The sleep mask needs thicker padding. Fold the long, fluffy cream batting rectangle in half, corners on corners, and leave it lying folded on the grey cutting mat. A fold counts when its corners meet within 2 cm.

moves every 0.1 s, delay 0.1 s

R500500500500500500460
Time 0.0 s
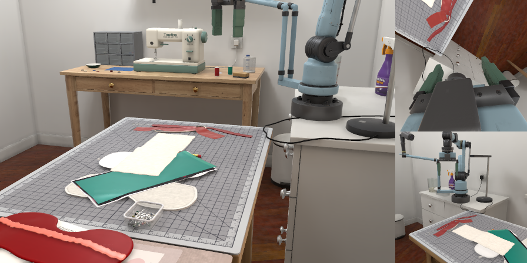C517 R524517531500600500450500586094

R496503495500503500460
R489508486500507500460
R482513477500511500500
R476517470500514500500
R473519467500516500460
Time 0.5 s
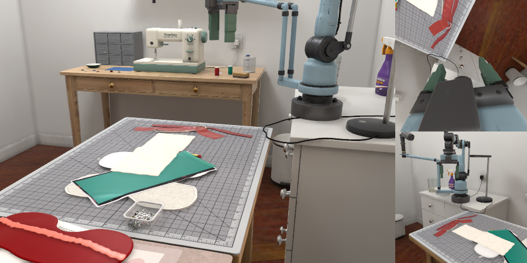C517 R517522522500600500463500593067

R473521467500517500460
R474522467499517501470
R475523468499517501500
R476526470500517500500
R477528471500517500500
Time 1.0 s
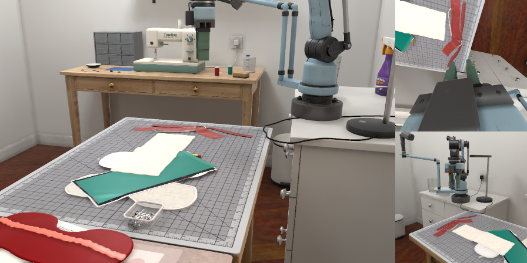C517 R504533506500600500493500600024

R478530473499517500500
R479532475499517501500
R481535476500516501500
R482538477500515500500
R484535481500510500500
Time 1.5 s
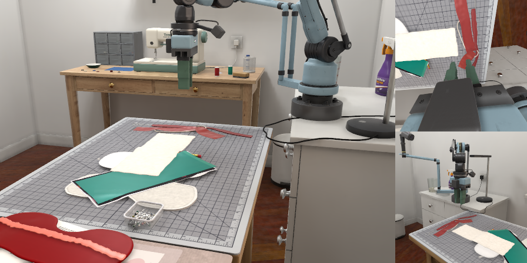C517 R494551493500600500522500598024

R487530484
R491522488
R494514493
R496508496
R498504498
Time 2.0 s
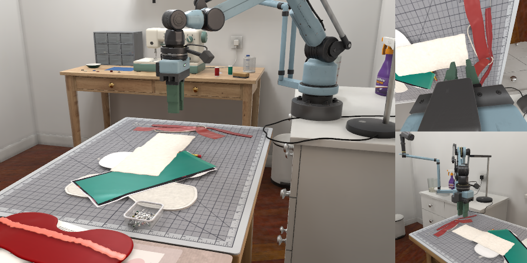C517 R489562487500600500525500597024

hold
R500500500500501500500
hold
hold
R500510503
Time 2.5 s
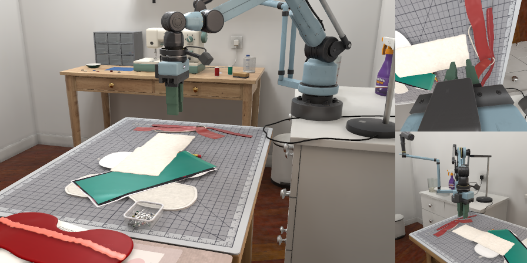C517 R489562487500600500526500596024

R499521506
R498529507500501500500
R498531506
R499528504
R500520501
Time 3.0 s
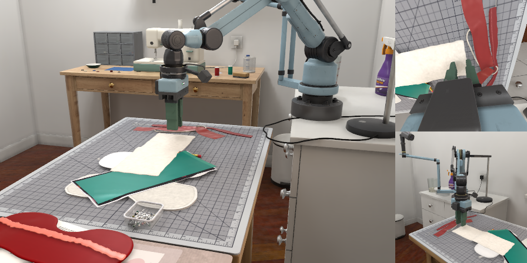C517 R488575490500600500527500596024

R501513500
R500508500
R500504500
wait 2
R500503500500500500496
R500502500
hold
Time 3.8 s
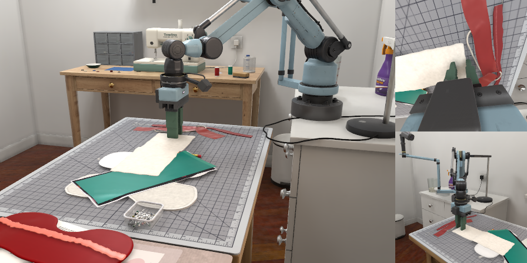C517 R488578490500600500527500596024

hold
hold
R500502500500500500496
hold
R500502500500500500496
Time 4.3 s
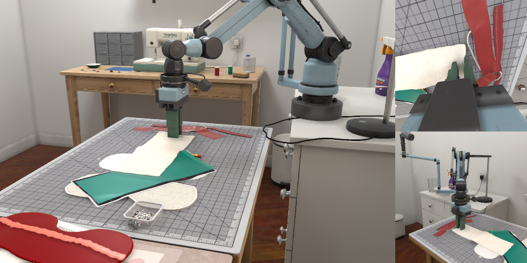C517 R488578490500600500527500596017

hold
R500502500501500500497
hold
R501502500500500500497
hold
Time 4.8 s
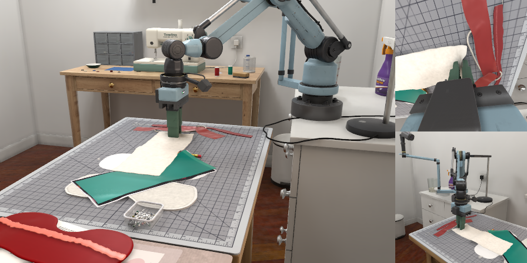C517 R488578490500600500527500596005

R500502501500500500497
hold
R500501501
R500495501
R501487501
R501473501500500499506
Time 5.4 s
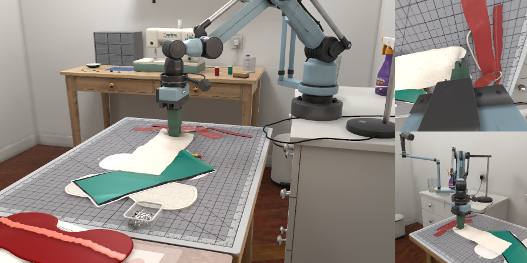C517 R488577490500600500527500596003

R500461500
R500451501500500500500
R501447502
R502444506
R502444510
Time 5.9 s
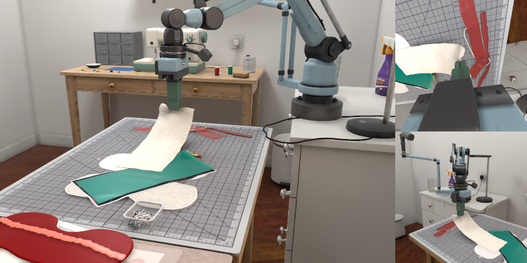C517 R489554491500600500527500596003

R503445513
R504446515
R505446518
R505448520
R505453519
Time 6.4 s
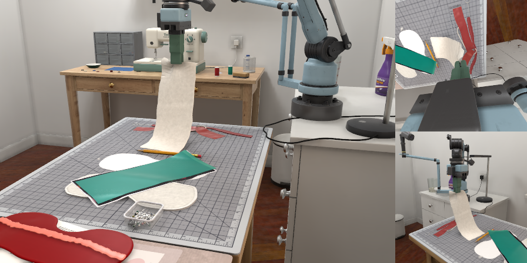C517 R491526498500600500527500596003

R504460515
R502471508
R499481499499500500500
R496494487498500501500
R494504477497500501500
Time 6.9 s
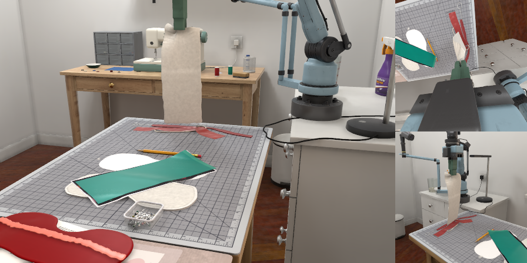C517 R492510502500600499527501596003

R492512470496500501500
R490516465496500501500
R488518461496500501500
R488520459496500501500
R489524461496500502500
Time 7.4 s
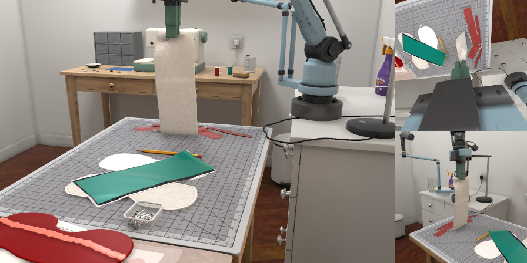C517 R487517485498600493527507596003

R490530465
R492538473499500500500
R494544480501500499500
R497546488503500499500
R499542496504500499500
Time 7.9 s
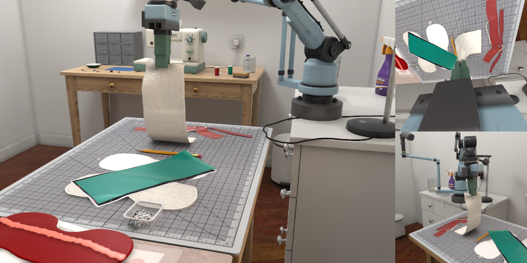C517 R483536470498600491527509596003

R501533501504500499500
R501524503504500499500
R501513503504500499500
R500506502
hold
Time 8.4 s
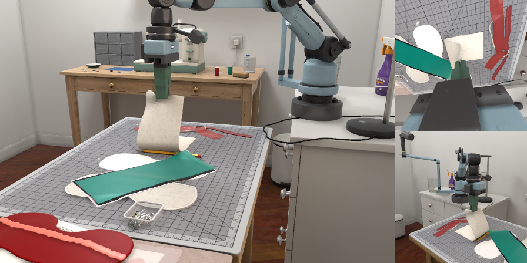C517 R483549471499600498527502596003

hold
R501501501
R503509508501500500500
R506518517501501500500
R509527524
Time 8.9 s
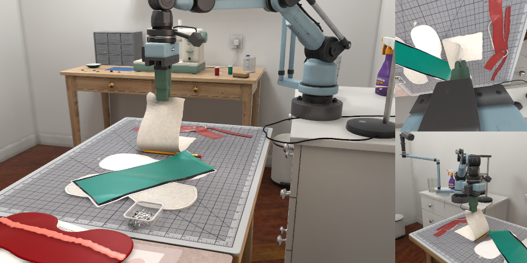C517 R484552473499600499527501596003

R510532526500501499500
R509537523501501499500
R507539518
R505535513501501500500
R503528510
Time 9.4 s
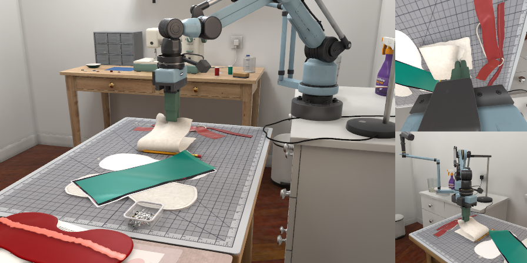C517 R488570484500600500529500596003

R502519505
R501512503
hold
hold
R500500500
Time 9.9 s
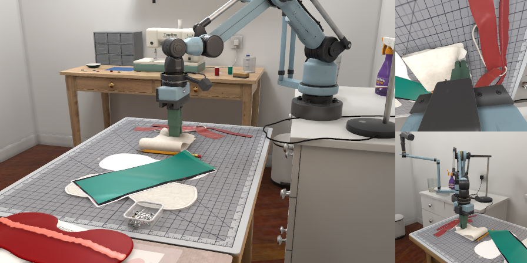C517 R489577486500600500530500596003

hold
hold
R500500499500500500525
hold
hold
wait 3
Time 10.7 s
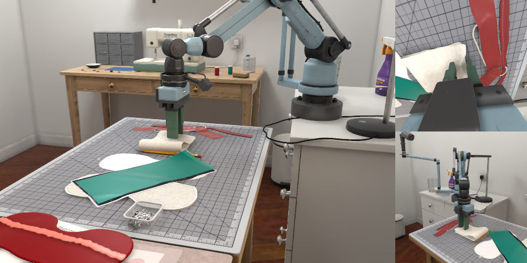C517 R489577486500600500530500596028

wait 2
R500488501
R501475502
R501460505
R502451507
R503452509
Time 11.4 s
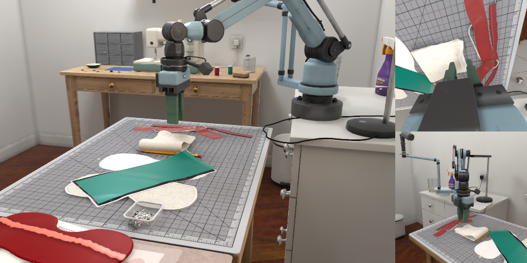C517 R489562488500600500529500596028

R503459509
R502471507
R501482505
R501491503
hold
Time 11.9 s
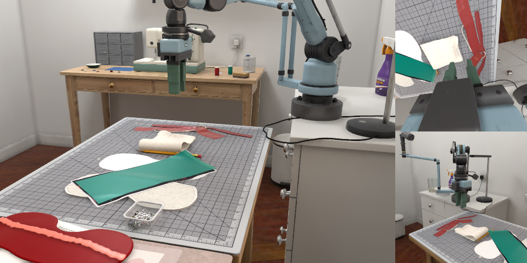C517 R490548491500600500530500596028

hold
hold
hold
hold
hold
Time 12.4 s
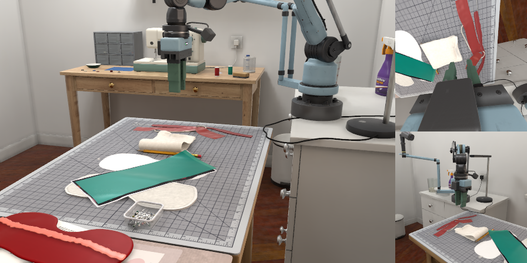C517 R490548491500600500530500596028

hold
hold
hold
hold
hold
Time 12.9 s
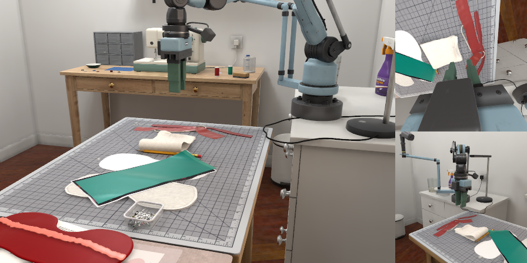C517 R490548491500600500530500596028

done
